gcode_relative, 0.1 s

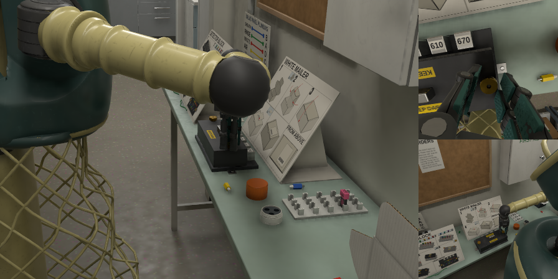R 536 -77 938, 0 0 -100, -34 -94 0, 34. Camera 317 -1484 1532, 10 92 -38, 99 -10 2

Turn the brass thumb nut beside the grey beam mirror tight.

G91 G1 X-0.2 Y-0.2 Z-0.4 A0.1 B-0.1 C11.1 S33.8
